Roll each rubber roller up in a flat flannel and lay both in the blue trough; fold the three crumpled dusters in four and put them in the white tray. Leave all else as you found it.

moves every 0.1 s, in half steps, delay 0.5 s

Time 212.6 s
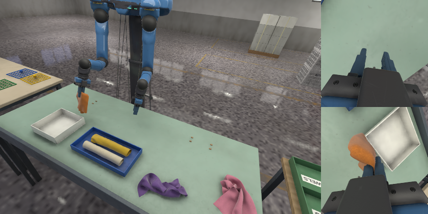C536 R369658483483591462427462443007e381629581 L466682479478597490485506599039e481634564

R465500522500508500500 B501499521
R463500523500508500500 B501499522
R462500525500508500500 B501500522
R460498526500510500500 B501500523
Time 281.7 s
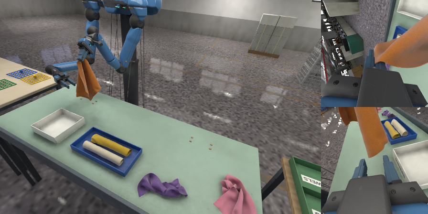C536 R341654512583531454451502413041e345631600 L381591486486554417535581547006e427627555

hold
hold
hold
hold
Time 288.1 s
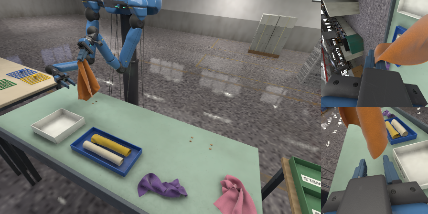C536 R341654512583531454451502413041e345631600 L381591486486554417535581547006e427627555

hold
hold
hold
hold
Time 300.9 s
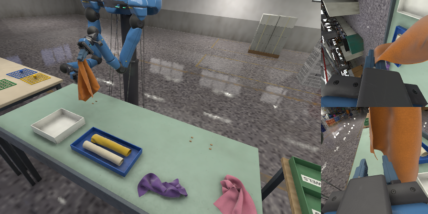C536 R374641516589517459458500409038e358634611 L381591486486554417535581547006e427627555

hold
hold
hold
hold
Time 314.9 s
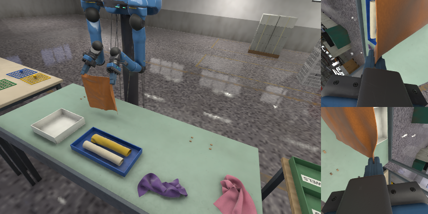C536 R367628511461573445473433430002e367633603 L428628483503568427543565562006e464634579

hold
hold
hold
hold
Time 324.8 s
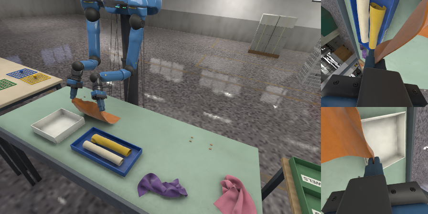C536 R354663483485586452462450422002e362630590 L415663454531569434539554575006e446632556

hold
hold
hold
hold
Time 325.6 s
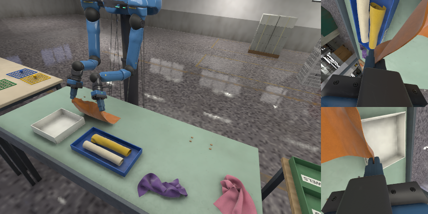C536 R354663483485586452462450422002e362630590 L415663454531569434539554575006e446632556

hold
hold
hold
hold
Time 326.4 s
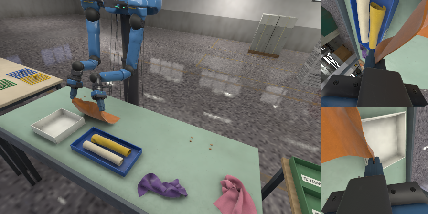C536 R354663483485586452462450422002e362630590 L415663454531569434539554575006e446632556

R501522502498498501500 L501522504496492508500
R503528503496496501500 L501528504497492509500
R503530503496496501500 L503530503495490510500
R501530504497496503500 L504530505495488510500
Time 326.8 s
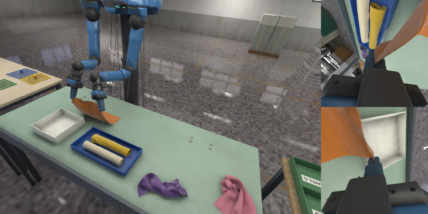C536 R354663483485586452462450422002e362630590 L415663454531569434539554575006e446632556

R502530506497494503500 L502528508495488512500
R505526509497494503500 L506526511494486515500
R507522515495496504500 L507522515491482518500
R509520520494496506500 L509520522490478520500
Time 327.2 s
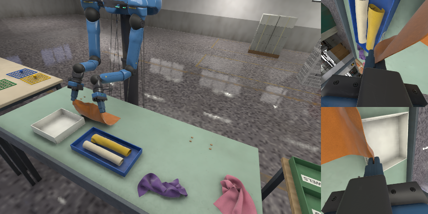C536 R354668484485585450464448422002e362630591 L416668455531568434532558575006e447632557

R512518525492496507500 L514518529490476522500
R514518531492496507500 L514516531491474524500
R515516533490496508500 L517518532491474524500
R515516533490496508500 L517518534490476522500
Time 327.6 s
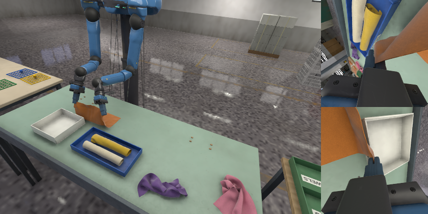C536 R355674485485584448468446422002e362631595 L417674456531569434520563575006e448632558

R515518533491496505500 L516518535492478520500
R516518529493496504500 L514518531492480515500
R513518527495498504500 L513518527495484512500
R512520525494500502500 L512520525498490507500
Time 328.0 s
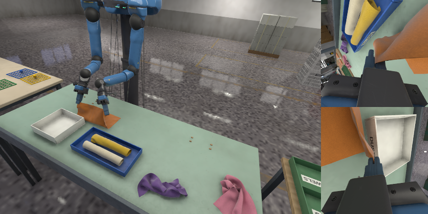C536 R357679491482580442474439425002e362633603 L420679463532569435492570571006e451633563

R512520525 L512520523497492503500
R510520524496500501500 L512520523498492501500
R510520524 L512520523498494501500
R511520522496500501500 L511520522500494500500
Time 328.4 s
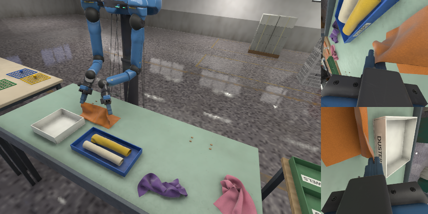C536 R361683498481575437478434428002e362634613 L423683470533569436471572563006e455634568

R511522522 L511520522499494498500
R509520520498498501500 L511520520499496496500
R508518518498498501500 L510520518499496496500
R507520516498500501500 L509518516497496499500
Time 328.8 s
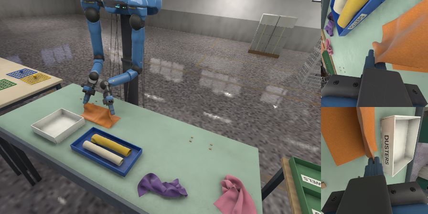C536 R363687503480573434479431430002e361634619 L426687475535569437465572560006e458634571

R507520516 L509518516497496499500
R507518515498500501500 L507518515499496498500
R506518513 L506518513
R506520513498500501500 L506520513500498500500
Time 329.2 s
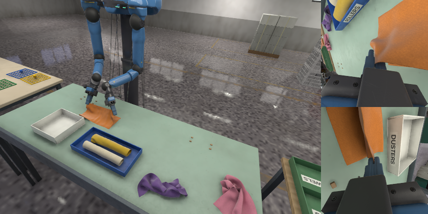C536 R365692508480572433479430431002e360634623 L428692480538568437464574558006e459634573

R506518513 L506520513498496501500
R504518513 L506518511
R503516510 L503516510500498500500
R504514507498500501500 L503514510
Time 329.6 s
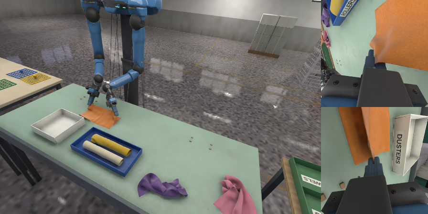C536 R367696511479571432480429432002e359634626 L430696483541567438463575556006e460634574

R504510505 L502510508
R501506504 L503506503
hold
L500500500499498498500
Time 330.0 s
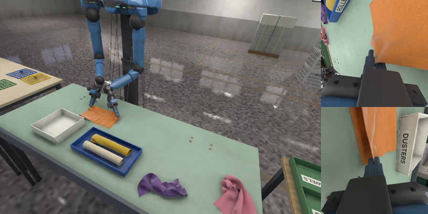C536 R368701514479570432480429433002e359634627 L431700486542566438462575554006e461634574

hold
L500500500500500500500
hold
hold
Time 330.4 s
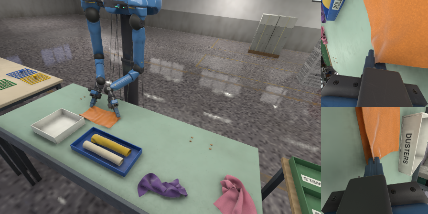C536 R369703515479570431480428433002e359634627 L432703487543566438462575554006e461634574

L500498500
hold
hold
hold
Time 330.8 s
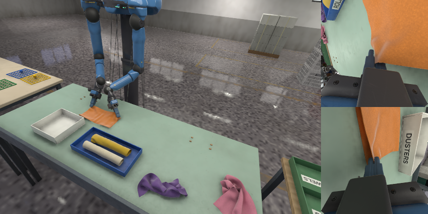C536 R369703515479570431480428433002e359634627 L432703487543566438462575554006e460634574

hold
hold
hold
hold
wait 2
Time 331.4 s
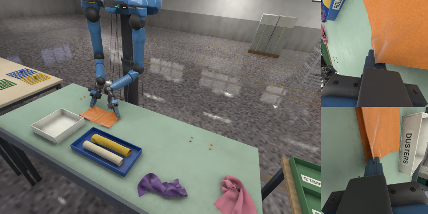C536 R369703515479570431480428433002e359634627 L432702487543566438462575554006e460634574

hold
hold
hold
hold
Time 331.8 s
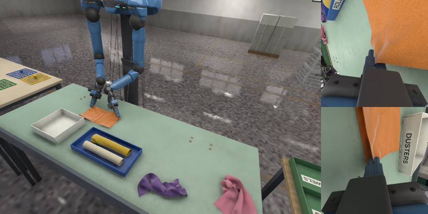C536 R369703515479570431480428433002e359634627 L432702487543566438462575554006e461634574

hold
hold
hold
hold
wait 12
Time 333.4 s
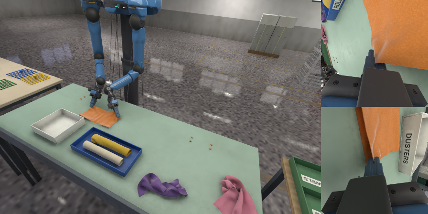C536 R369703515479570431480428433002e359634627 L432702487543565438462576554006e460634574

hold
hold
hold
hold
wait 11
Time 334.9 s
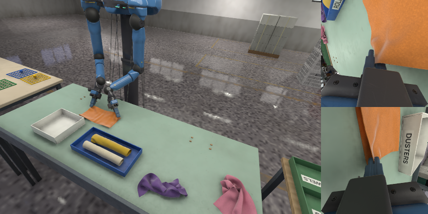C536 R369703515479570431480428433002e359634627 L432703487543566438462575554006e460634574

hold
hold
hold
hold
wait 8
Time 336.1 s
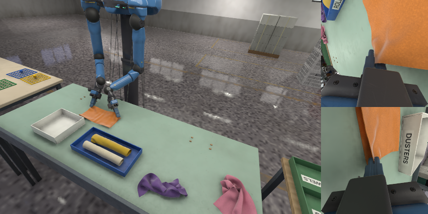C536 R369703515479570431480428433002e359634627 L432703487543566438462575554006e460634574

hold
hold
hold
hold
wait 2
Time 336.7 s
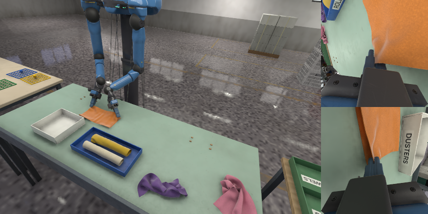C536 R369703515479570431480428433002e359634627 L432703487543566438462575554006e460634574

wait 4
R500500500500500500510
R500500500500500500505 L500500500500500500510
R500498500500500500508 L500500500500500500507
hold
hold
hold
R500500500500500500503 L501500502500500500504
hold
hold
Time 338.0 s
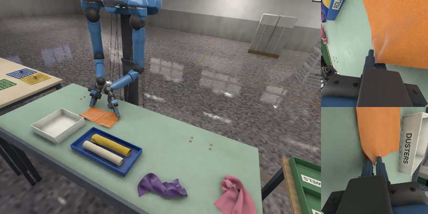C536 R369703515479570431480428433012e359634627 L432703487543566438462575554006e460634574

hold
L500500500
R501500504 L503500501
R502498508 L506500504
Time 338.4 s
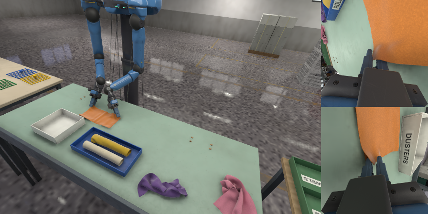C536 R369703515479570431480428433013e359634627 L432703487543566438462575554013e461634574

R504498511 L509498510
R506496517 L515498514
R505496522 L518496517
R505496522500500500503 L519496519
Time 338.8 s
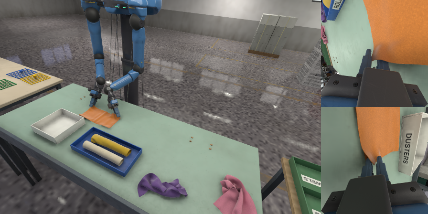C536 R369703515479570431480428433013e359634627 L432702487543566438462575554017e461634574

R505492515 L516494518
R504492513500500500505 L514494517500500500504
R502488508503498501500 L511488513499500503500
R500480500509496501507 L508480510501500508508
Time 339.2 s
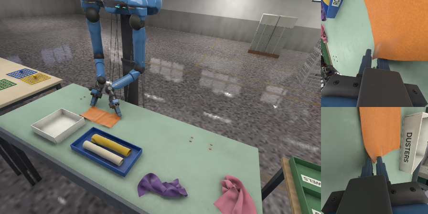C536 R369702518479570431480428433013e358634629 L434702490543566438462575554017e463634576

R497468497517494501500 L505468509503500516500
R496458495524490503505 L505456509505498522513
R498456494527486504500 L502452508504498524500
R498456492527484504504 L500454506504498524503
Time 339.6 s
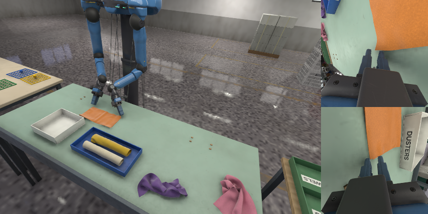C536 R370700522479570432480428433018e356633632 L438701493543566438462575554017e467634580

R497462490527482504500 L497462503505498522500
R498466486522482503504 L494468502504498518504
R496470480520482504500 L492474501503496516500
R494472475518480505503 L490476501505494515503
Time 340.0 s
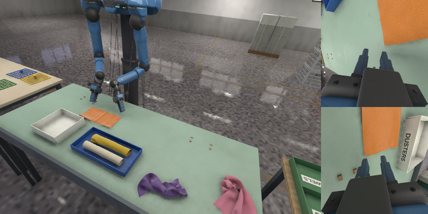C536 R370693521482579441486438423030e357633632 L439693496534573440452568555030e472632586

R494472468518476505500 L486478502505494515500
R495474464518476505504 L484478503503496516504
R494474462516476505500 L482480504505494515500
R495474459516474505503 L480480504505494515503
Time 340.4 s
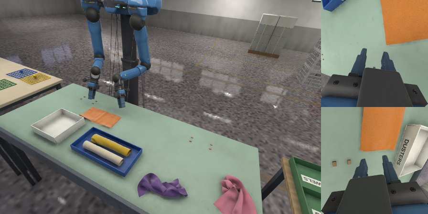C536 R369685519487588454499453412038e360634625 L438685497523579443441558556037e475631591

R497474457516472503500 L476480504505494515500
R499476458516472503504 L476482504505494515504
R500478460514472504500 L476482504504494513500
R502480461513470502503 L474482504506494513504
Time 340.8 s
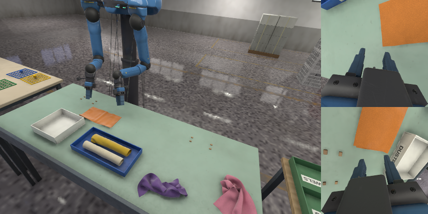C536 R368679511491593464517466407045e362634612 L435680497515583446432548555044e474631592

R505480465515472501500 L472482505507494515500
R507480468515472501505 L474480504506492513504
R512482471515472499500 L472480505506492513500
R519482473514472498505 L466480507509494514505
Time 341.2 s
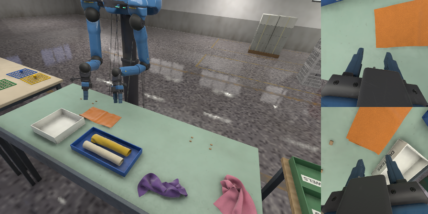C536 R368673502495597475537478410052e363632597 L430676498508586450425538553051e473631591

R529482472514470498500 L462480506509494514500
R536482467516468499505 L456478506511492513505
R541484466516468497500 L452480509513492513500
R546484466515470495504 L450480508513494513504
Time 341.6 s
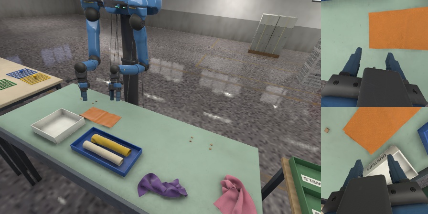C536 R369669494498599485557489419060e364627583 L424671499502589455418528551059e471632588

R546486468515470495500 L450480508512494511500
R545486469513472496500 L454482509511494509503
R538488473510478497500 L461484509509494510500
R531488479507482496500 L468486506509494508500
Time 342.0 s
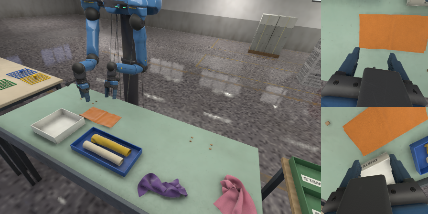C536 R376665487502600497575496433070e366620570 L414667500495592461413515547069e468633583

R519492487505488496500 L480492502506496504500
R509496495501494497503 L490496503
R502498499 L498498501
hold
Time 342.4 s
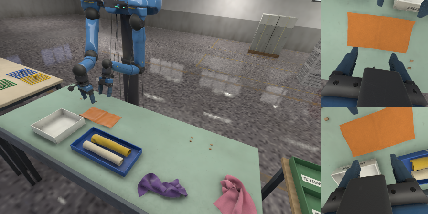C536 R386663480505599509587500451074e370609555 L404663502489594469410504544076e462634576

hold
hold
hold
R500502500 L500502500
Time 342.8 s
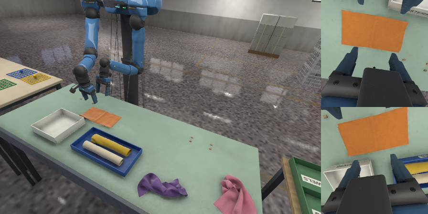C536 R389661478506599513591500458074e373602549 L400661503487595472409500542076e460634573

R500508500e500508500 L501508502e500508500
R500520500e500522500 L501520502e500522500
R501534502e500534500 L500534500e500536500
R500546500e500540500 L500546500e501540502
R500552500e500540500 L500552500e503542503
